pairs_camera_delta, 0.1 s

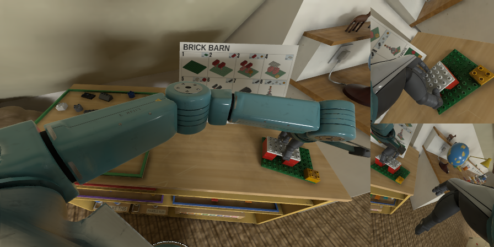R 455 184 184, 0 66 75, 53 -64 56, 96, tips 15 -12 123, 21 106 124, 4 106 125. L 325 85 474, -4 76 65, -36 60 -72, 34, tips 14 -16 107, 15 -83 109, 6 -45 62. Base. Head 32 49. Camera 457, 0 -66 -75

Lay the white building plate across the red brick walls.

R: position x=+2 y=-1 z=+2 rotation rx=-0.1 ry=-0.1 rz=+0.1 thumb thumb_x=+0 thumb_y=+0 thumb_z=+0 | L: position x=-3 y=+13 z=+15 rotation rx=+2.0 ry=+0.1 rz=-0.7 grip=-15 thumb thumb_x=+1 thumb_y=-6 thumb_z=+0 index index_x=+1 index_y=+11 index_z=+0 middle middle_x=+0 middle_y=+0 middle_z=+0 | base forward=+0 left=+0 turn_left=+0.0
